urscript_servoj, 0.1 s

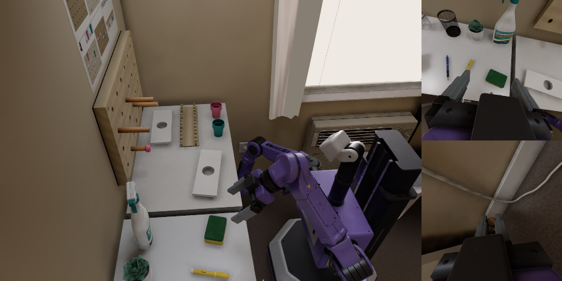R joints 91 45 10 86 37 69 20, 352 -607 132, -5 -79 -61, -59 51 -62, 18. L joints 159 27 76 63 -29 -119 75, 491 185 953, 71 0 -71, 0 -100 0, 94. Torso joints 194. Base. Camera 586 750 1723, -4 -74 -67, -100 6 -2
servoj([1.5885, 0.7810, 0.1747, 1.5062, 0.6410, 1.1996, 0.3550]) # right
rq_move(207) # right
servoj([2.7725, 0.4629, 1.3191, 1.0914, -0.5083, -2.0839, 1.3083]) # left
rq_move(0) # left
set_torso([0.194])
set_base([0.000, 0.000, 0.0000])

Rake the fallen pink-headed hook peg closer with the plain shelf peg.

servoj([1.6151, 0.8509, 0.2367, 1.5319, 0.7130, 1.2090, 0.4246]) # right
rq_move(255) # right
set_base([0.000, 0.000, 0.0004])
